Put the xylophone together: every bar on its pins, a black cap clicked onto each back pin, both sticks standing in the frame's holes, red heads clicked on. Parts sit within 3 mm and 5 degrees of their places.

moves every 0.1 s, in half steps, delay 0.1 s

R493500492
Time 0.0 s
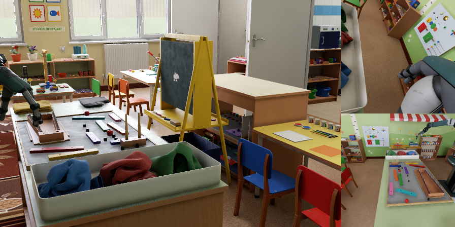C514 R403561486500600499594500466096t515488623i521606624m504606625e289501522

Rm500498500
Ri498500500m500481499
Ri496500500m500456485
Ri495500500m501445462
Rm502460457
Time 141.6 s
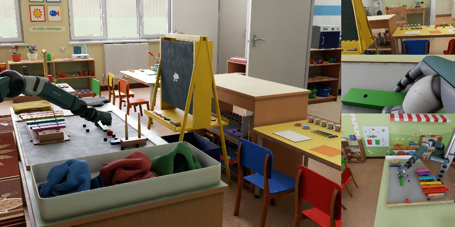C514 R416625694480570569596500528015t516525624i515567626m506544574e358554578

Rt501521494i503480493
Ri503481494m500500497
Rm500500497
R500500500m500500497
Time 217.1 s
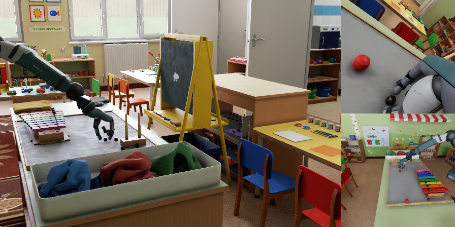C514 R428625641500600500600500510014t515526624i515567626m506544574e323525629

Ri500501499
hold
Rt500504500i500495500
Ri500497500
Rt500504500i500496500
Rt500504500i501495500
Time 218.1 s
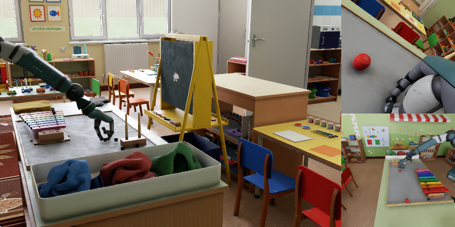C514 R428624641500600500600500510005t515532624i515560626m506544574e323525629

Rt501504499i501496499m500500499
Rt501508497i501493497m500500497
Rt501509497i501492497
Rt501510497i501492497m500500497
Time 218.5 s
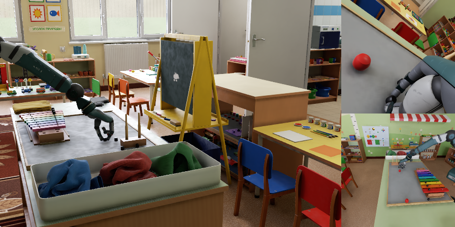C514 R428624641500600500600500510003t515533624i516559625m506544572e323525629

Rt501509498m500500497
Rm500500497
Rt501506499i501495499m500500497
R492490514t500504499i500497499m500500497
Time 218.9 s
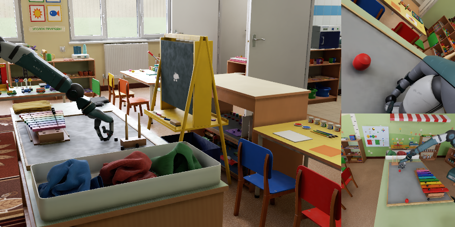C514 R428624641500600500600500510003t515534624i516558625m507544569e323525629

R483468522498498501500
R460458539498494501500
R432464558497490499500t501504499
R411474573499488498500
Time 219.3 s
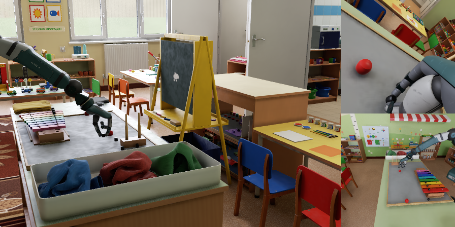C514 R423619645500600500599500513003t515533624i516559625m507544567e317518631

R404476582500486500500
R404478582498486501500i501495499m500500501
R405478583498486501500t501506499i501494499m499500500
R403478584498484501500t501507498i501493498m500500499
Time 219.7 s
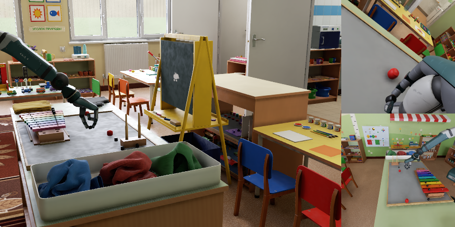C514 R405614658501600500597499523003t516533624i516559625m507544567e304508634

R402478585498484501500t501508498i501492498m500500498
R402478585498482501500i501492497m500500497
R402478585498482501500t500509497i501491497
R400478586498480501500m500501498
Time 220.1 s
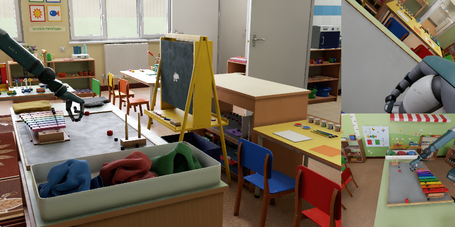C514 R387609671501600500594499535003t516534624i516558625m506544565e291501636

R398478587498480501500
R399478589500478500500
R401478588500478500500
R414490576498482501500
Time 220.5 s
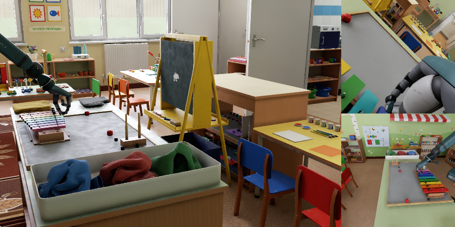C514 R368604685501600500587499549003t515534624i516558625m507545563e280497636

R437510558498488501500
R460520539500494500500
R477514528500498500500t501507498i501494498
Rt501504499i501496499
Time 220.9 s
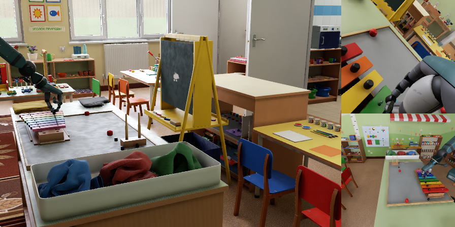C514 R359605692501600500583499556003t515534624i516558625m507545563e278497637

Ri500497499m500499502
Rm500499503
R489502516497500499500t500504499m500499503
R490504515496498500500m500500502
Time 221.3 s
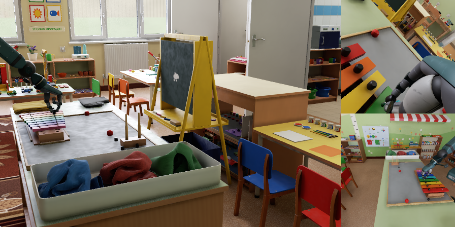C514 R359605693500600500583500556003t516534624i516559625m507544565e278497637

R490506515494498501500
R489506513495498503500
R487508514
R487512514497500499500
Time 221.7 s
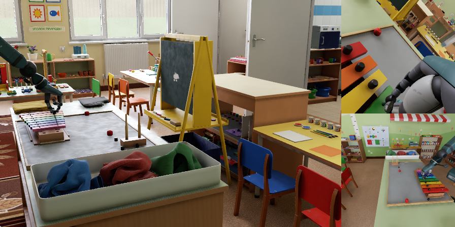C514 R359606693498600497582503558003t516533624i516559625m507544567e279497638

R489514513
R489514513
R490512515
R490508515
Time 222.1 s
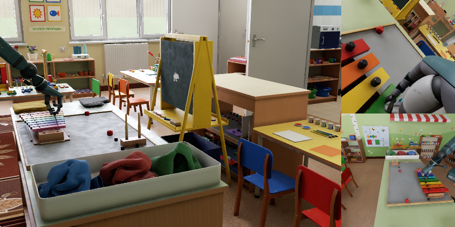C514 R359609693498600497581503558003t516533624i516559625m507544567e281498639

hold
hold
hold
hold
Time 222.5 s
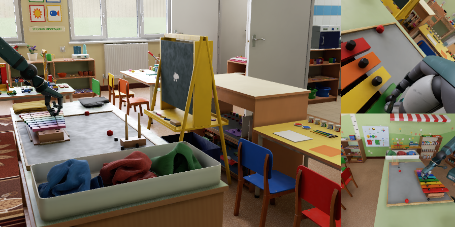C514 R359609693498600497581503558003t515533624i516559625m507544567e281498639

R487500514
R484502516
hold
hold
Rt502504499i501494498m500500501
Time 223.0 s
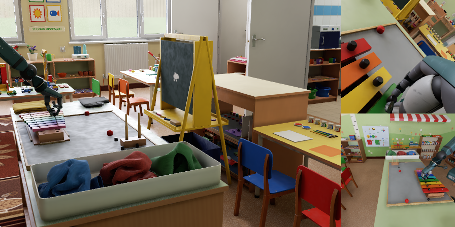C514 R358609693498600497581503558003t515534624i516560625m507544567e280498639

Rt502505499i501493498m499500500
Rt502504499i501494499m500500499
Rt500502500i500498500m500500499
Rt500499500i500501500
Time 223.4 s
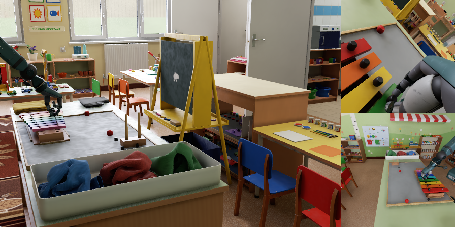C514 R358609693498600497581503558003t515534624i516560626m506544566e281498639

Rt500497500i500503500m500500501
Rt500495500i500505500
R489490513t500494500i499506499m500499503
R490476515m500498504
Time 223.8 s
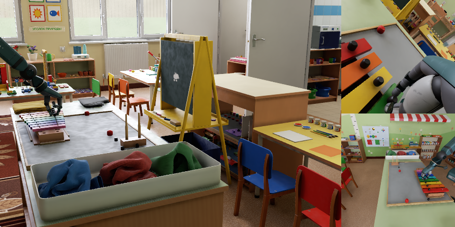C514 R358609693498600497581503558009t514530624i516564626m506544567e280498639

R490470515t501498500i500502500m500499504
R489476516
R487488514m500500502
Rm500500502
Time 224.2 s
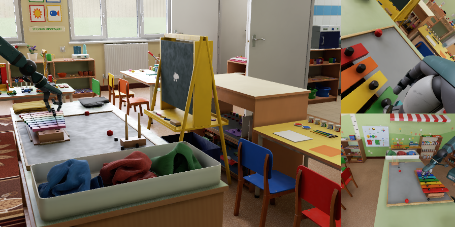C514 R358604693498600497581503558013t515527624i515567626m507543571e277497637

hold
Rm500501502
R494502513
R517506497497508499500
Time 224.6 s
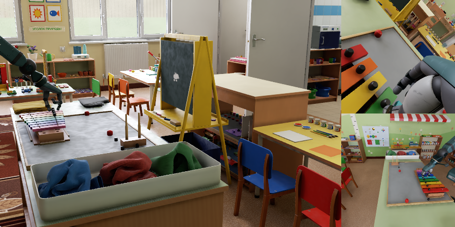C514 R358604693498600497581503558013t515527624i515567626m507543574e278497637

R543510479500514500500
R569514464499520498500
R583516456499522498500
R591516449499524498500
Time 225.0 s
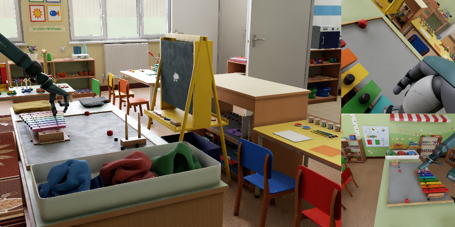C514 R372606685497600498588503548013t515527624i515567626m507543574e285499638

R592516446501524497500
R593516445500522496500
R593518445498520497500
R595518444499520498500
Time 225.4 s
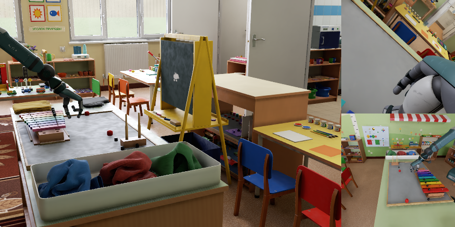C514 R392609672498600499594503535013t515527624i515567626m507543574e297505637

R593516445499520498500
R595516444500518496500
R595516444500516496500
R595516444498516497500
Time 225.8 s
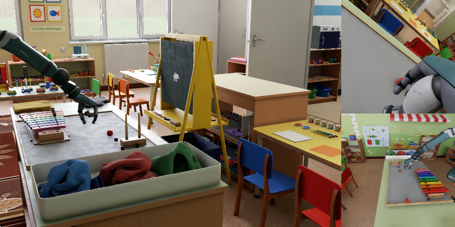C514 R412613659498600500597502523013t515527624i515567626m507543574e310513635

R593516445499516498500
R594516447501514497500
R591516449500514496500
R575514458500510496500
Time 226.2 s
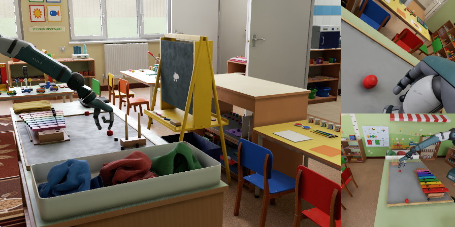C514 R431616647499600500599501513013t515527624i515567626m507543574e322525631

R552510470499508498500
R528504488
hold
R498500508
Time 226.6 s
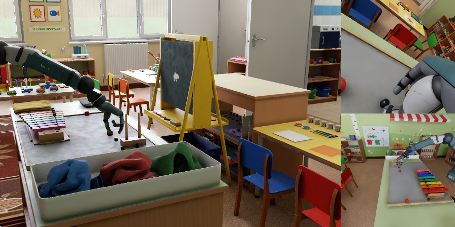C514 R439617642499600500600501510013t515527624i515567626m507543574e327531629

hold
hold
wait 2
R501500509
R502500508
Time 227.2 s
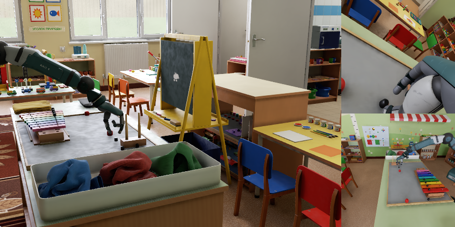C514 R439617641499600500600501510013t515527624i515567626m507543574e327531629

hold
hold
R496504509t500499500i500501500
R496518509
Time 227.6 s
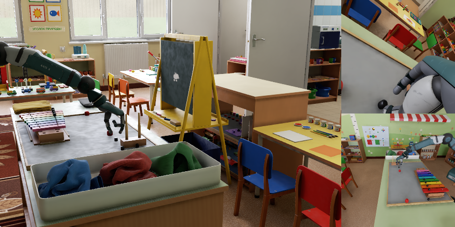C514 R440617641499600500600501510013t515527624i515567626m507543574e328532629

R496534509
R496538509
R497534511
R497518511
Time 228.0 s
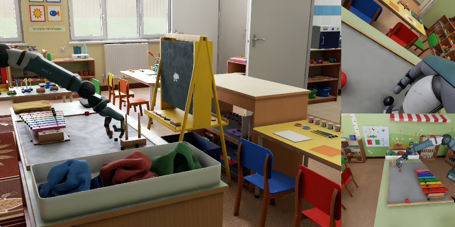C514 R440624641499600500600501510015t515526624i515568626m507543574e329534629

R496508509
hold
hold
Rt500505500i500494500
hold
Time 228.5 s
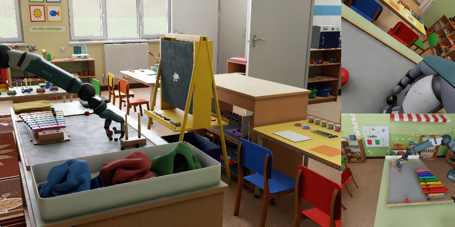C514 R440625641499600500600501510014t515526624i515568626m507543574e329535629

Ri500494500
Rt500504500i500494500
Ri500494500
Rt500504500i501493499
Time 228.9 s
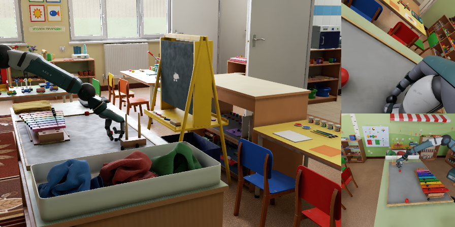C514 R440624641500600500600501510005t515532624i515561626m507543574e329535629

Rt500500499i501496499
Rt500504499i501494498m500500499
Rt501509497i501491497m500500497
Rt501511497i501491497
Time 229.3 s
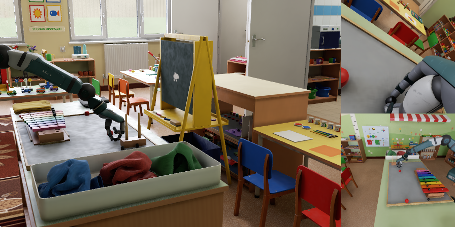C514 R440625641499600500600501510004t515532624i516558626m507544574e329535629

Rm500500497
Rm500500497
Rm500500497
Rm500500497
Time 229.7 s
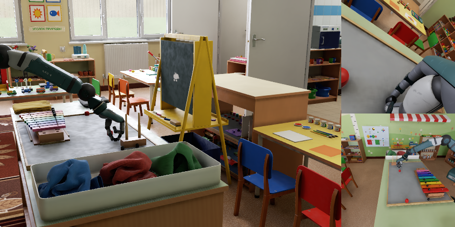C514 R440625641499600500600501510003t515533624i516557626m507544570e329535629

hold
R495496512m500500497
R490480515499500498500
R477462520m500500497
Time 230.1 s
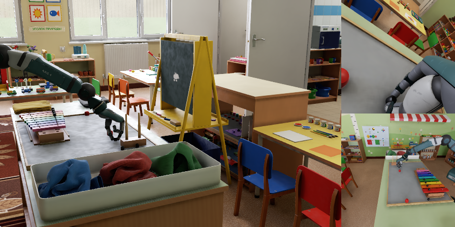C514 R439623641500600500600500510003t515533624i516557626m507544566e329534629

R450460536499496498500
R424470552498492501500m500501498
R407478559498490501500
R404480561498490501500
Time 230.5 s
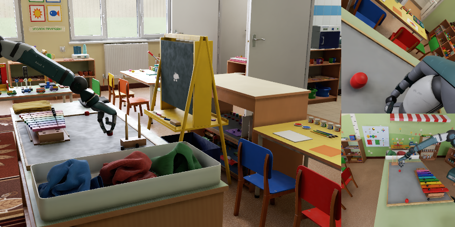C514 R427616648500600500599500515003t515533624i516557626m507545564e319521632

R405480563498490501500
R404480565498490501500
R403480564498488501500
R403480564498488501500
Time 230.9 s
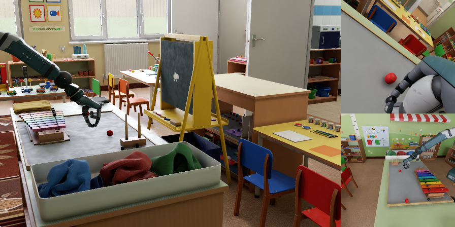C514 R408612658501600500597499523003t515533624i516557626m507545564e307510634

R404480565498488501500
R405480567498486501500
R402480566498486501500
R400480567498486501500
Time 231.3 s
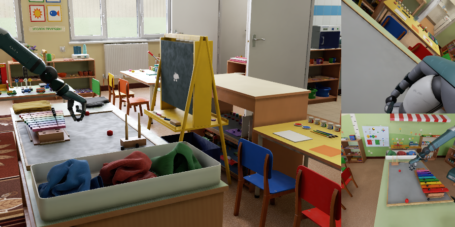C514 R389608668501600500595500533003t515533624i516557626m507545564e294502635

R400480567498484501500
R401482569498484501500
R403482568498482501500
R408486565498484501500
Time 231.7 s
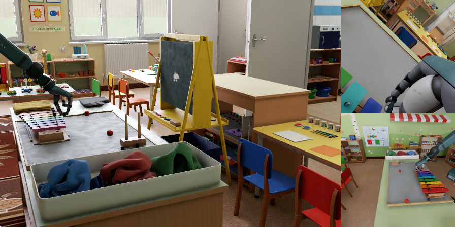C514 R371604678500600500590500544003t515533624i516557626m507545564e281497634

R429502553498488501500
R455518538498494501500
R476520526
R484510521500500500500
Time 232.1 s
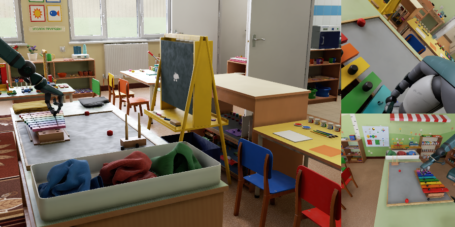C514 R363605683500600499587501550003t515533624i516557626m507545564e278496635

hold
Rt502510497m500500499
hold
R490504515499500498500
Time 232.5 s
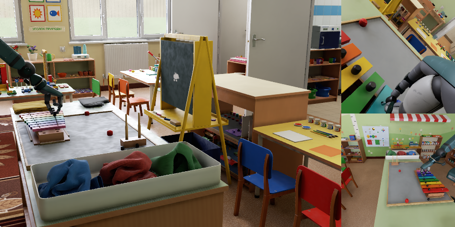C514 R362605683500600500587500550003t516533624i516558626m507545563e278496635

R490508515498498497500
R490512515
R491514517
R490516515
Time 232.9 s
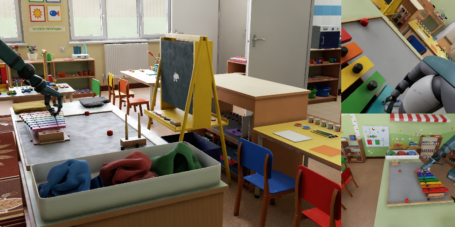C514 R362607684501600500586499551003t516533624i516558626m507545563e279497635

R490516515
hold
R490504515
hold
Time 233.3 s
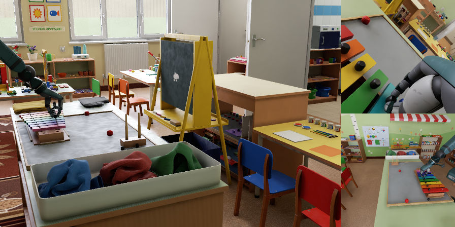C514 R362609684501600500586500551003t516533624i516558626m507545563e280497636

hold
hold
hold
R487502517
hold
